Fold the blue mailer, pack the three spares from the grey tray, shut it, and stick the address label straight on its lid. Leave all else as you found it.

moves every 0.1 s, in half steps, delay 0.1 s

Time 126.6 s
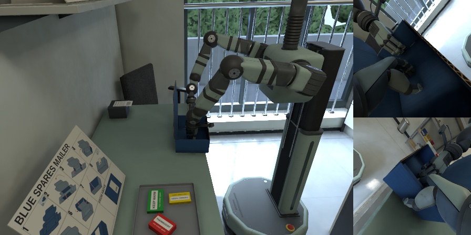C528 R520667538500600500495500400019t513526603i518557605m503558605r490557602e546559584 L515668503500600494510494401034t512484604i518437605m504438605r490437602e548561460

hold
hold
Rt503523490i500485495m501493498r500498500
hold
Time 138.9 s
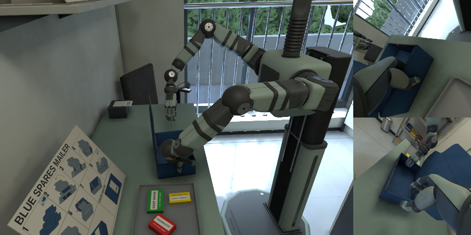C528 R493636504510599498482500402034t513516605i517563606m503563605r490563602e537540552 L497663439501600500481500402003t514468604i515451605m503454605r489458601e542571409

R500496500498502499500t500499500i500501500m500501500r500501500 Lt499478490i502518492m501506497
R476476504494512491500t500496500i500504500m500504500r500505500 Lt498491497i501506498m500502499r500501500
R451454506486526481500t500492500i500508500m500508500r500508500 L503498499t501500500i500499500m499500500r499500500
R452448507479534477500 L503496499r499499500
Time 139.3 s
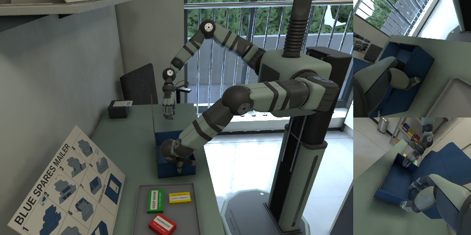C528 R489632504515599494475498403038t513514605i517565606m503565605r490565602e537541553 L497663439500600500481500402004t514469604i514451605m504454605r490458601e542571409

R469452504476536478500 L503494499t500500499i500499500m500499500
R483454501475538479500 L503486499t499500499i500499500m500499499r500498500
R491456499473538480500 L504472500t499502499i500497500m500497499r500497500
R494456498473538480500 L503436499t499507500i500494500m500492500r500493500
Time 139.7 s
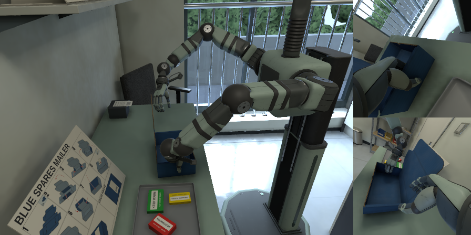C528 R482622504526592472449488415050t513508605i517570606m503571605r490571602e538545562 L497661439500600500481500402008t514470604i515448606m503452605r489456601e542570409

R495458497473536480500 L504402498500498500500t499511500i501490499m500491499r500488501
R495458497473536480500 L505406484500480500500t499512500i502489499m500488500r500485501
R495460497473538480500 L511436469500460500500t499511500i502489500m500488500r501488501
R495458497474538481500 L512472455500444500500t499511501i502489501m500488501r501488500
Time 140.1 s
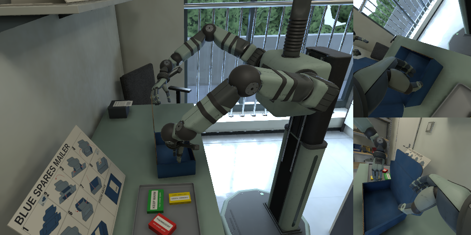C528 R481613503528580446426483435050t513508605i517571606m503571605r490571602e542547572 L497644437500600500491500400029t513481604i516438605m503441605r489443602e546555408

R494458494474536481500 L513498447500436500500t500511501i501489501m500488501r500489500
R493460496474536481500 L514510445500432500500t500512500i501489500m500489500r500487500
R491460496471536481500 L514512445500430500500t500512500i501489500m500488500r500486500
R477462492473536483500 L510510447500432500500t500510500i500491500m500490500r500487500
